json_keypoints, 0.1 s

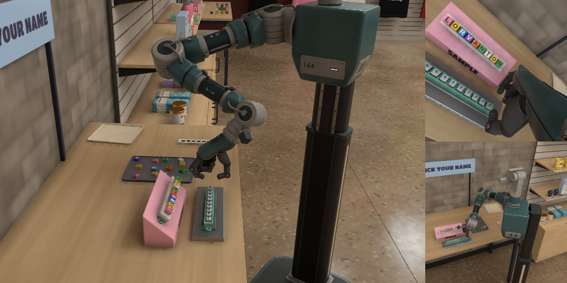R 411 -159 66, 0 1 -100, 55 -83 0, 20, tips 16 22 107, 17 71 108, 7 43 74, -10 40 66, -21 39 60. Base. Camera 1329 456 678, -76 -51 -41, -56 83 2
{"arm": {"points": [411.3, -159.4, 186.4, 400.3, -142.0, 66.5, 422.5, -175.3, 66.3], "thumb": [16.4, 22.2, 106.8], "index": [17.0, 71.3, 107.9], "middle": [6.6, 43.2, 74.3], "ring": [-10.0, 39.9, 66.2], "little": [-21.0, 39.1, 59.5]}, "base": [0.0, 0.0, 0.000]}

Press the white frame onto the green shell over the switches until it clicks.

{"arm": {"points": [411.6, -159.6, 190.9, 400.8, -142.4, 71.0, 422.8, -175.4, 70.8], "index": [17.0, 71.4, 107.8], "middle": [6.6, 43.3, 73.7], "little": [-20.7, 39.1, 59.6]}}
